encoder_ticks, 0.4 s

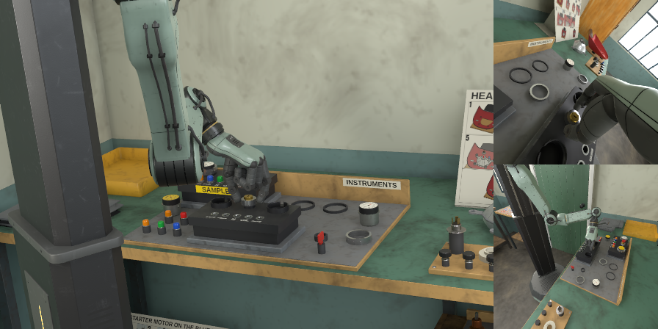R joints -59 17 85 -38 -112 99, 429 339 105, 0 -1 -100, 62 -78 1, 24, tips 21 26 149, 20 84 150, 8 54 76, -13 51 67. Torso joints 815. Base. Camera -476 -1279 747, 47 83 -29, 85 -51 -9
1379,2240,3014,1619,776,3175,24,21,26,149,20,84,150,8,54,76,-13,51,67,815,0,0,2048

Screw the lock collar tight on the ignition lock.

1384,2148,3141,1625,930,2915,25,20,25,149,20,85,150,8,52,86,-13,48,78,815,0,0,2048
